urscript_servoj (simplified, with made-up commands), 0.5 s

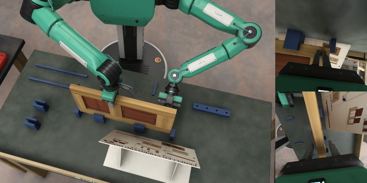R joints 121 5 -117 74 -54 78 -23, 635 30 253, 1 0 -100, 99 -16 1, 51. L joints 87 61 -113 123 4 -51 94, 629 259 74, 87 -14 -47, 16 99 1, 10. Torso joints 506. Base. Camera 1112 185 1244, -47 -5 -88, -10 99 -1
right: servoj([2.1122, 0.0941, -2.0485, 1.2922, -0.9354, 1.3659, -0.4052])
right: rq_move(136)
left: servoj([1.5247, 1.0623, -1.9777, 2.1397, 0.0678, -0.8891, 1.6484])
left: rq_move(231)
set_torso([0.506])
set_base([0.000, 0.000, 0.0000])

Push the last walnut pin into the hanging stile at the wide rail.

right: servoj([2.2026, 0.1345, -2.0045, 1.2811, -0.8867, 1.4736, -0.4313])
left: servoj([1.6856, 1.2691, -2.0750, 2.2256, 0.1911, -0.5849, 1.4110])
left: rq_move(139)
set_base([0.000, 0.000, -0.0001])
